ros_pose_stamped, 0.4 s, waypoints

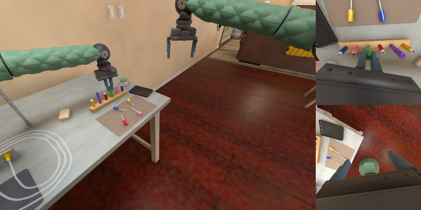R 815 -173 285, 0 0 -100, 0 -100 0, 110. L 850 229 86, 0 0 -100, -54 84 0, 14. Camera 150 -6 495, 78 -6 -62, -8 -100 0
right_pose: {position: {x: 0.8153, y: -0.1727, z: 0.2846}, orientation: {x: 1.000, y: 0.000, z: -0.001, w: 0.001}}
right_gripper: {position: 0.1100}
left_pose: {position: {x: 0.8501, y: 0.2292, z: 0.0864}, orientation: {x: 0.280, y: -0.960, z: -0.001, w: 0.002}}
left_gripper: {position: 0.0142}

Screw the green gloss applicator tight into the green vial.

right_pose: {position: {x: 0.8153, y: -0.1730, z: 0.2846}, orientation: {x: 1.000, y: 0.000, z: -0.001, w: 0.001}}
left_pose: {position: {x: 0.8493, y: 0.2293, z: 0.0857}, orientation: {x: -0.061, y: -0.998, z: 0.001, w: 0.004}}
left_gripper: {position: 0.0073}
